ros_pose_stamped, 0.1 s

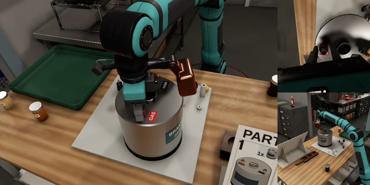R 832 46 224, 1 0 -100, -83 -56 -1, 38. Base. Camera 1112 295 652, -54 -47 -70, -57 82 -11
pose: {position: {x: 0.8325, y: 0.0462, z: 0.2236}, orientation: {x: -0.883, y: 0.469, z: -0.002, w: 0.002}}
gripper: {position: 0.0382}
base: {forward: 0.0000, left: 0.0000, turn_left: 0.000}

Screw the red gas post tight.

pose: {position: {x: 0.8329, y: 0.0466, z: 0.2236}, orientation: {x: -0.886, y: 0.463, z: -0.001, w: 0.002}}
